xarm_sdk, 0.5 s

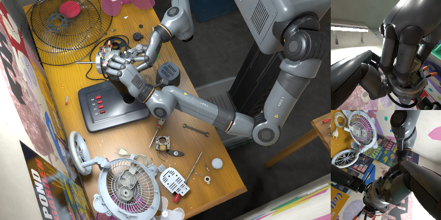R 576 10 408, 94 -21 -28, 21 98 -1, 29, tips 16 24 123, 26 70 125, 6 70 126, -14 43 57. L 643 30 439, 68 -68 -29, -13 29 -95, 1, tips 17 -31 107, 25 -53 109, 6 -44 73, -13 -40 65. Base. Camera 676 587 1384, -16 -35 -93, -94 33 4
right.set_servo_cartesian([576.0, 9.7, 407.7, -177.5, 73.9, 170.3])
right.set_gripper_position(259)
right.move_thumb(15.6, 24.1, 123.2)
right.move_index(25.6, 70.1, 125.3)
right.move_middle(5.6, 69.8, 125.8)
right.move_ring(-13.6, 43.0, 56.5)
left.set_servo_cartesian([643.5, 30.1, 438.9, -107.2, 6.3, -136.9])
left.set_gripper_position(13)
left.move_thumb(17.2, -30.7, 107.1)
left.move_index(24.5, -53.4, 108.7)
left.move_middle(5.6, -43.8, 73.4)
left.move_ring(-13.2, -40.4, 65.0)
base.move(0.0, 0.0, 0.0)

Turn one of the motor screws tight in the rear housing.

right.set_servo_cartesian([574.4, 8.4, 408.1, -177.7, 73.8, 170.0])
right.set_gripper_position(128)
right.move_thumb(26.3, 80.1, 89.2)
right.move_index(22.8, 36.6, 111.7)
right.move_middle(5.6, 35.9, 107.8)
right.move_ring(-13.5, 43.1, 56.5)
left.set_servo_cartesian([644.4, 25.5, 440.2, -117.0, 23.8, -142.5])
left.set_gripper_position(5)
left.move_thumb(18.1, -39.4, 105.0)
left.move_index(24.5, -46.5, 105.8)
left.move_middle(5.6, -43.8, 69.3)
left.move_ring(-13.2, -41.0, 61.8)
